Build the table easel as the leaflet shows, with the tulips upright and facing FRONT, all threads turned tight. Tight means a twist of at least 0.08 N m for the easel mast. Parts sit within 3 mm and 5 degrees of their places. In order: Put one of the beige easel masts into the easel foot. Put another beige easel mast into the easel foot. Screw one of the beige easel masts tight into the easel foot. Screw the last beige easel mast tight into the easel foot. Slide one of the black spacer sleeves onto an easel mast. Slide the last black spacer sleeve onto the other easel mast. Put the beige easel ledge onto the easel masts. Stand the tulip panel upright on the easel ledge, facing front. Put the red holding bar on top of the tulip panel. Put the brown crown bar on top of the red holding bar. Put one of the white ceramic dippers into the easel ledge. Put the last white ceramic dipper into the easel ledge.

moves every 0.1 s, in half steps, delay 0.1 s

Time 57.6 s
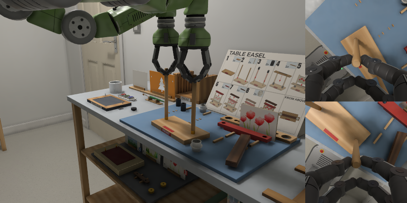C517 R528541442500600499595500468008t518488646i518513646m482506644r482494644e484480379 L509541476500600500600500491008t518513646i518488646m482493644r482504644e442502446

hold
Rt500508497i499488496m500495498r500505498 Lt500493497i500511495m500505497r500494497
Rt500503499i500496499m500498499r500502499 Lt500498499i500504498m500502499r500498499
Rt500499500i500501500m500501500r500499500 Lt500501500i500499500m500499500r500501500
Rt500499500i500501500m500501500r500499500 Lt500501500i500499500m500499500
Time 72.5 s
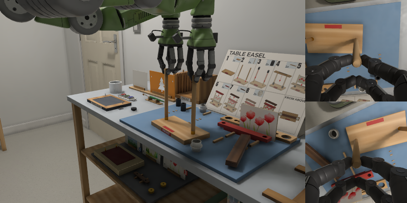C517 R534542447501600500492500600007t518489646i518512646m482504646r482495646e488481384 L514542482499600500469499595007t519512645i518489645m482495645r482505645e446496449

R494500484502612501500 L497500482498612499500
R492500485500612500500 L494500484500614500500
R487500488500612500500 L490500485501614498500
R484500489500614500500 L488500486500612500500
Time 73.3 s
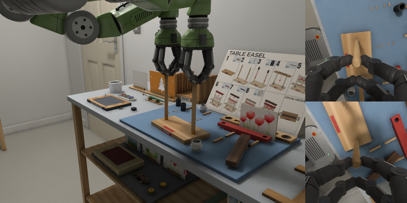C517 R530542442500600500600500497007t518489646i518513646m482504646r482495646e485479379 L510542477500600500598500520007t519512645i518489645m482495645r482505645e443502446

R487498500500568500500 L488500498500566500500
hold
L498500501500504500500
hold
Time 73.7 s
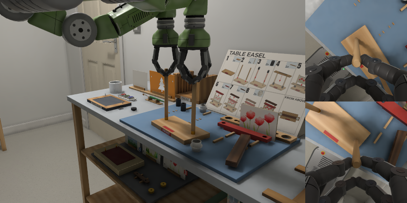C517 R528542443500600500595500468007t517489646i518513646m482504646r482495646e484479379 L509542477500600500600500491007t519512645i518489645m482495645r482505645e442504446

hold
Rt501518491i500475487m500475485r500525485 Lt499483492i500525488m500523486r500476486
Rt501506498i500491497m500491496r500509496 L498500499t500494498i500509497m500509496r500491496
Rt500499500i500501500m500501500r500499500 Lt500501500i500499500m500499500r500501500
Rt500499500i500501500m500501500r500499500 Lt500501500m500499500r500501500
Rt500499500i500501500m500501500r500499500 Lt500502500i500499500m500499500r500502500
Rt500498499i500502499m500501499r500499499 Lt500502500i500498500m500499500r500502500
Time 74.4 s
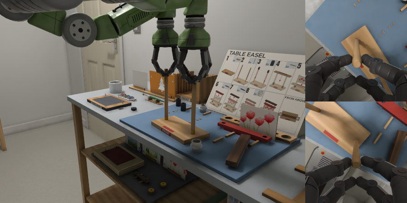C517 R528542443500600500595500468012t517487646i518515646m482506647r482492646e484479379 L509542477500600500600500491012t519515646i518487646m482493646r482507646e442504446

Rt500495500i500505500m500506500r500494500 Lt500506500i500494500m500493500r500507500
Rt501492500i500507500m500512500r500490500 Lt499506500i500493500m500489500r500510500
Rt501494501i500505501r500490501 Lt499504501i500496501r500509501
Rt501499500i500501500m500508500 Lt499500501m500493501r500507501
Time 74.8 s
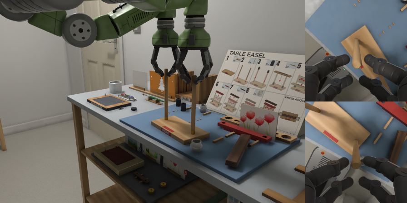C517 R528542443500600500595500468025t517480646i518520646m482515646r482484646e484479379 L509542477500600500600500491023t519521646i518481646m482484646r482516646e442504446

Rt501501500i500499500
Re501508502 Lt500499500
R499498498r500499500 L498496499
R499496498 L498494499
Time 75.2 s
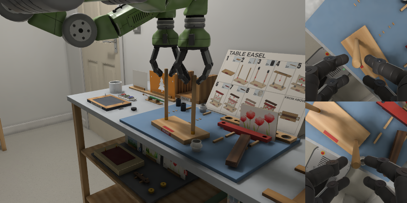C517 R528542443500600499595500468023t518480646i518520646m482519646r482481647e484480379 L509542477500600500600500491022t518520647i518481647m482481647r482519647e442504446

hold
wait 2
Rt500505500i500496500m500496500r500505500 Lt500494500i500506500m500505500r500495500
hold
Rt500505500i500496500m500496500r500505500 Lt500494500i500506500m500505500r500495500
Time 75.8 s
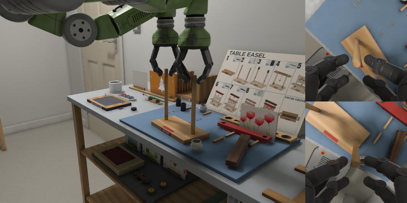C517 R528541442500600500595500468019t518483647i518518646m482518646r482483647e484480379 L509542477500600500600500491017t519517647i518483647m482483647r482517647e442504446

Rt500505500i500496500m500496500r500505500 Lt500494500i500506500m500505500r500495500
Rt500505500i500496500m500496500r500505500 Lt500499500i500506500m500505500r500495500
Rt500499500i500496500m500496500r500505500 Lt500500499i500501499m500505500r500495500
Rt500499500i500501500m500496500r500505500 Lm500505500r500495500
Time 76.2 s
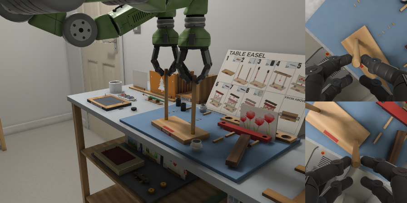C517 R528541443500600500595500468012t518487647i518514647m482512646r482489647e484480379 L509541477500600500600500491011t519515647i518487648m482490647r482511647e442504446

Ri500501500m500496500r500505500 L499500498m500505500r500495500
Rm500496500r500505500 Lm500505500r500495500
Rm500496500r500504500 Lt500494498i500509497m500507497r500493497
Rm500495500 Lt500487495i500520492m500517491r500483491
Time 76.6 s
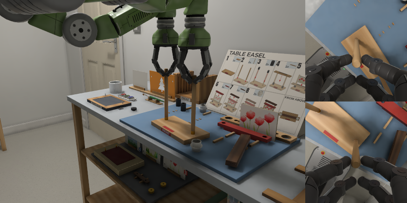C517 R528541443500600500595500468014t518485647i518515647m482508647r482494647e484480379 L509542477500600500600500491009t519513646i518488646m482494646r482506646e442504446

Rt500506498i500494498m500494498r500507497 Lt500488495i500518492m500515491r500485491
Rt500515493i500480491m500481490r500520489 Lt500488495i500518492m500515492r500485492
Rt500523488i500469483m500471481r500532479 Lt500487495m500516492r500485492
R498500499500506500500t500524487i500467480m500468478r500534476e501510502 L497498497500504500500i500519492m500516492r500484492e502498501
R496498499500516500500i500467481r500533477e501516502 L496498499500514500500t500487494i500519491m500517491r500483491e500496500
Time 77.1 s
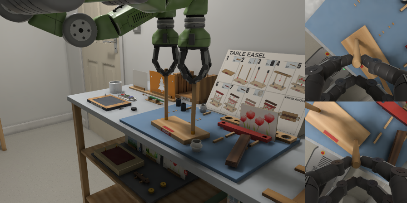C517 R528541443500600499594500467007t518489646i518512645m482506646r482496646e484481379 L509542477500600500599500490008t519513647i518489646m482495646r482506646e442504446

R494498498500524500500 L494500498500522500500t500486494i500520491
R496500501500524500500 L494500498500526500500i500521490m500518490r500482490
R496500501500524500500 L494500500500526500500m500519490
R496500501500526500500 L494500500500526500500t499485493i500522489m500520489r500481489
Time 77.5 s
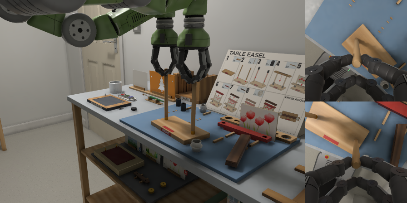C517 R527541443500600499586500449007t517489646i518512645m482506646r482496646e484481379 L508542477500600500595500470008t519513646i518489646m482495646r482505645e441504446

R496500499500520500500 L496500499500518500500t499484492i500524488m500521488r500479488
L496500499500508500500t499481491i500527486m500524486r500476486
Lt499479490i500530483m500527483r500473484
R499500498501502498500 Lt499477488i500533480m500530480r500471481
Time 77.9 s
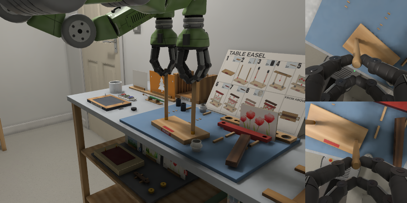C517 R527541443500600499583500444007t517489646i518512645m482506646r482496646e484481379 L507542477500600500593500464007t519512646i518489646m482495646r482505645e441505446

Lt499476487i500534479m500531479r500469479
hold
Rt501512494i500483492m500483491r500518490 Lt500487494i500518491m500517491r500483491
Rt501500500i500499500m500499500r500501500 Lt500501500i500500501m500500501r500500501
Rt500499500i500501500m500501500r500499500 Li500499500m500499500r500501500
Rt500499500i500501500m500501500r500499500 Lt500501500i500499500m500499500r500501500
Rt500499499i500502499m500501499r500499499 Lt500501500i500498499m500499499r500501499
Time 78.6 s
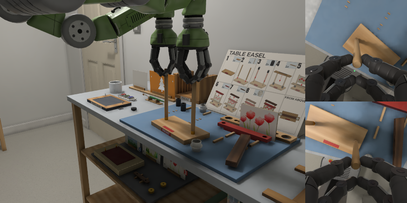C517 R527542443500600500582499443012t518486646i518514646m482508646r482494647e484481379 L507542477500600500593500464011t519515647i518487647m482493646r482507646e441505446

Rt500498500i500502500m500502500r500498500 Lt500502499i500498499m500498499r500502499
Rt500491500i500510500m500512500r500488500 Lt499509500i500491500m500488500r500512500
Rt500488500i500511501m500514500r500484500 Lt499515500i500487501m500482501r500518501
Rt501492500i500507501m500512500 Lt499511500m500483501r500517501
Rt501499501i500502501 Lt500504500i500493500
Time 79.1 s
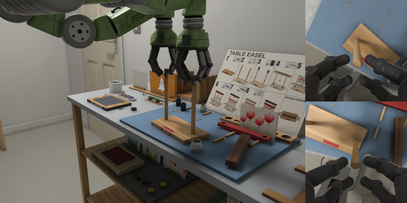C517 R527542443500600500582499443030t518476646i518523646m482519646r482483646e484481379 L507542477500600500593500464032t519526647i518478647m482481647r482520646e441505446

R498498499
Rt500502500
hold
hold
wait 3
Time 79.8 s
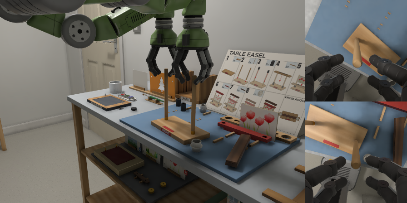C517 R527542443500600500582499443030t518477646i518523647m482523646r482477646e484481379 L507542477500600500593500464038t519527646i518473647m482473647r482527646e441505446

hold
R499488498 L499488498
R499472498 L498470499
R502460494500486500500e504508501 L503456509501488498500
R509460484501462496500 L512452529504464495500
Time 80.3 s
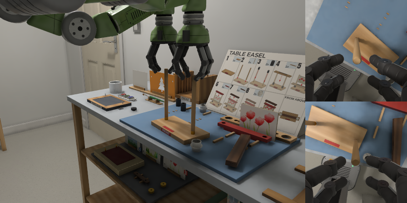C517 R528536442501600500586499450030t518477646i518523647m482523646r482477646e484481379 L508535479501600500596499471038t519527646i518473647m482473647r482527646e442501447

R516474475502442494500 L522456546505444491500
R521494473502430492500 L527468558503432489500e521470527
R522506469503424490500 L526482560502426488500
R522510469501424490500 L525496557502424486500
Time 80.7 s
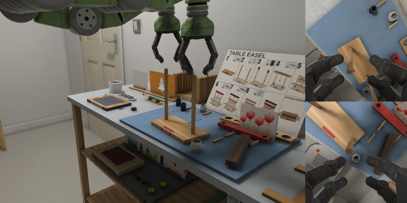C517 R532534438506600504600495492030t518477646i518523647m482523646r482477646e482485374 L513530490507600504599493514038t519527646i518473647m482473647r482527646e446495452

R522512469499424489500 L522510552501424484500
R519512470500422487500 L520524546501424484500
R519512470498422487500 L516540538499424483500
R521510471496422486500 L513554533499424481500
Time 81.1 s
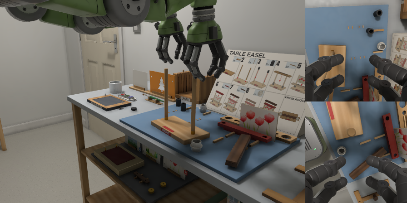C517 R537537431511599508587486548030t518477646i518523647m482523646r482477646e480492369 L518535500514599509574483565038t519527646i518473647m482473647r482527646e447496456

R522510469494424484500 L512564531497424480500
R519512470494424484500 L512566529496426478500
R519512470493424483500 L510568528492426477500
R521512471493424483500 L511570526490426476500
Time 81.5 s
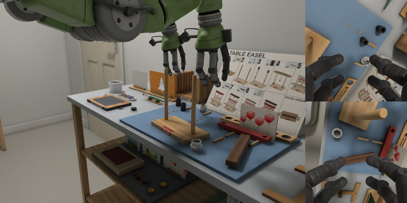C517 R543540425518598513539481590030t518477646i518523647m482523646r482477646e478498365 L522551508522596516518480596038t519527646i518473647m482473647r482527646e444502456

R521512471491424483500 L511570526491426474500
R522510469489424480500 L510570528489428474500
R522510469489424480500 L510570528487428473500
R519512470487426480500 L511570526485428473500
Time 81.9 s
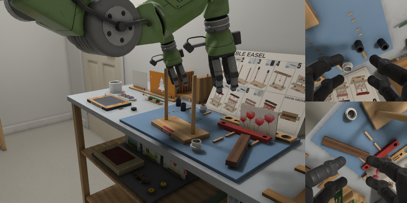C517 R548542418523596517482487597030t518477646i518523647m482523646r482477646e476503361 L525565515530593521462491592038t519527646i518473647m482473647r482527646e443505457

R519512472487430480500 L508566521488442478500
R518510476487438481500 L503558511494466486500
R512506481490454485500 L501544504498484491500
R506502487495474490500 L498526499
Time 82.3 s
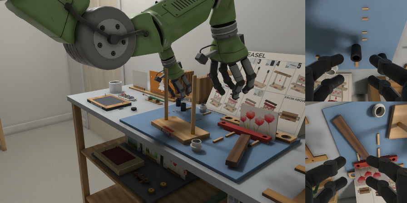C517 R551544414527594519446498584030t518477646i518523647m482523646r482477646e475507358 L526576518533591524442500581038t519527646i518473647m482473647r482527646e444507458

R502500494497488495500 L499510498
L497504497
R498498499
hold
hold
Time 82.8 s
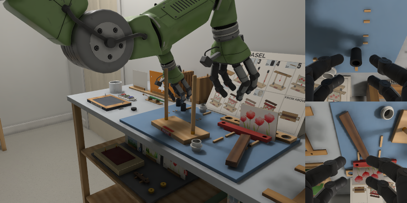C517 R552544414528594520442500581030t518477646i518523647m482523646r482477646e474507358 L526578518534591524442500581038t519527646i518473647m482473647r482527646e443508457

L496516499
L497534497
L497542497498500499500
L498536499
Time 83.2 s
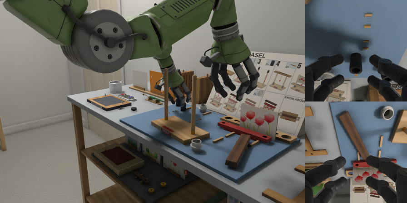C517 R552544414528594520442500581030t518477646i518523647m482523646r482477646e474507358 L526584517534591524442500581038t519527646i518473647m482473647r482527646e444508458

L496528499
L498514499
L499506498
hold
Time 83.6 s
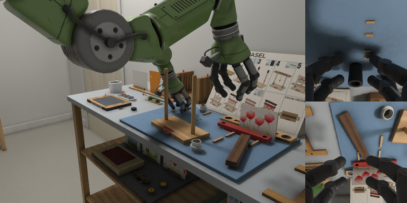C517 R552544414528594520442500581030t518477646i518523647m482523646r482477646e474507358 L526588517534591524442501581038t519527646i518473647m482473647r482527646e445508459

hold
L498496499
Lt500498500i500503500m500503500r500497500
Lt500492500i500508500m500509500r500492500
Lt500496500i500502500m500502500r500498500
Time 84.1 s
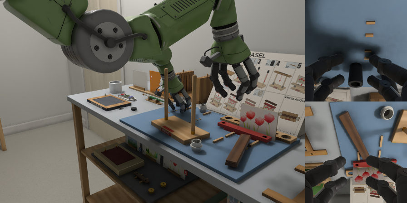C517 R552544414528594520442500581030t518477646i518523647m482523646r482477646e474507358 L526588517534591524442501581033t519525646i518476647m482476647r482524647e445508459

Lt500495499i500507498m500507498r500493498
Lt500498500i500502500m500502500r500498500
Lt500496500i500504500m500505500r500496500
Lt500496501i500503501r500497501
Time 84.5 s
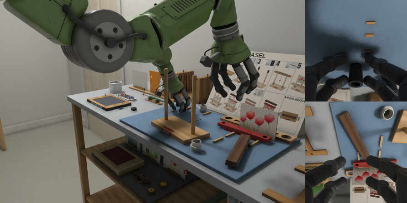C517 R552544414528594520442500581030t518477646i518523647m482523646r482477646e474507358 L526588517534591524442501581022t519519646i518481646m482481646r482519646e445508459

Lt500496500i500504500m500503500r500496500
Lt500498499i500505498m500505498r500495498
Lt500495497i500510496m500511496r500489496
L498496499t500493497i500511496m500514495r500487495
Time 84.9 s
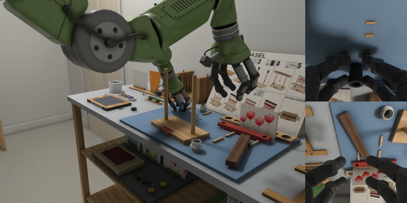C517 R552544414528594520442500581030t518477646i518523647m482523646r482477646e474507358 L526588517534591524442501581009t519514645i518488644m482483646r482517646e445508459

L498482499i500509496
L499462498i500505498m500514495r500487495
L497440489499502502500t500500499i500501499m500512495r500488495
L497424476499506502500t500506503i500490505m500501501r500499501
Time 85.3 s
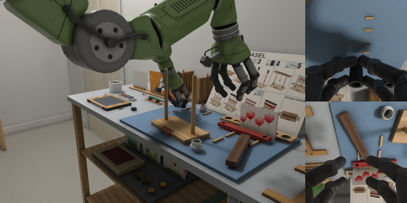C517 R552544414528594520442500581030t518477646i518523647m482523646r482477646e474507358 L526581517534591523442500582000t519510643i518494641m482483646r482517646e443508457

L497416460500510500500
L499414448500512500500r500498501
L499414441499514502500
L499414441499516502500m500503499
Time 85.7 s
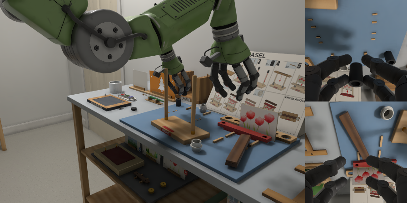C517 R552544414528594520442500581030t518477646i518523647m482523646r482477646e474507358 L526562507535591521449500586014t519515646i518485646m482482648r482518647e439508451

L499414441498516501500r500496499
L499414441498516501500m500504498
L499414441498516501500r500495499
L497416439498516501500
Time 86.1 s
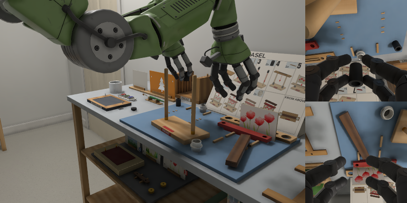C517 R552544414528594520442500581030t518477646i518523647m482523646r482477646e474507358 L526544494537591516459500591014t519515646i518485646m482482647r482518647e437505447

L498422430500516500500m500505499
L498430422500516500500r500495498
L497444413498518501500
L497460405498518501500m500506498r500494498
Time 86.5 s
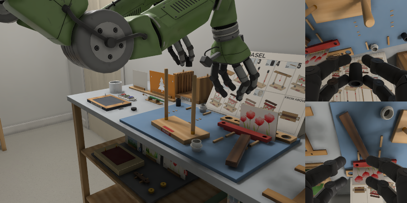C517 R552544414528594520442500581030t518477646i518523647m482523646r482477646e474507358 L525529478539591512471500596014t519515646i518485646m482482647r482517647e436502442

L497478399500516500500
L497490397500516500500m500507498r500494498
L497496399498516499500m500507498
L497500405498514499500
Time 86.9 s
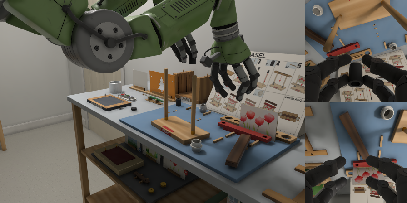C517 R552544413528594520442500581030t518477646i518523647m482523646r482477646e474507358 L525526454540591507483500599014t519515646i518485646m482482647r482517647e432502436

L497514432498510499500
L496528463498506499500m500508497
L498524487r500493497
L499514498
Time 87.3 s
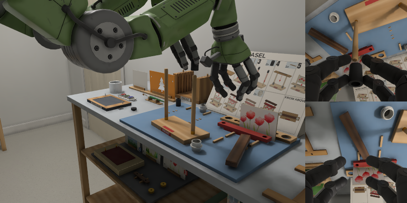C517 R552544414528594520442500581030t518477646i518523647m482523646r482477646e474507358 L525531446541591505487501599015t519515646i518485646m482483647r482517647e430504433

L498506499
Lm500508497
Lr500492497
Lm500509497
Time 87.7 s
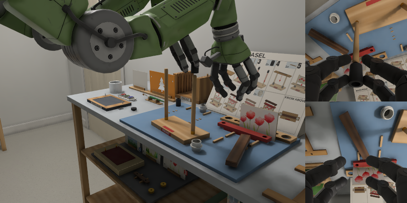C517 R552544414528594520442500581030t518477646i518523647m482523646r482477646e474507358 L525531446541591505487501599015t519515646i518485646m482483647r482517647e429505433

L498500499
L496510499
L496522499502500499500r500491497
L496534499
L496546499
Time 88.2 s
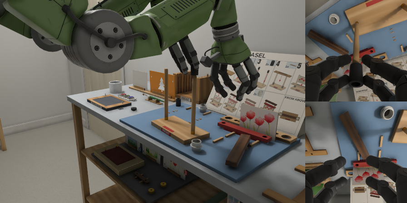C517 R552544414528594520442500581030t518477646i518523647m482523646r482477646e474507358 L525535446541591505487500599015t519515646i518485646m482483647r482517646e428507432

L498566499m500510497
L498584499r500490497
L498594499
L498596499r500490498
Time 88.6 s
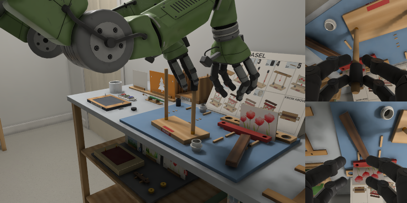C517 R552544414528594520442500581030t518477646i518523647m482523646r482477646e474507358 L525553446541591505487500599015t519515646i518485646m482483647r482517647e424512432

L498596499
L496594499r500489497
L496588499m500511497
L498576499
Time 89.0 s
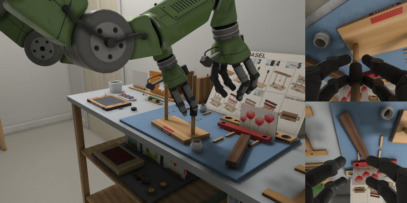C517 R552544414528594520442500581030t518477646i518523647m482523646r482477646e474507358 L525571446541591505487500599015t519515646i518485646m482483647r482517647e423516432

L498554499
L498534499m500511496r500489496
L498520499
L498510499m500512496
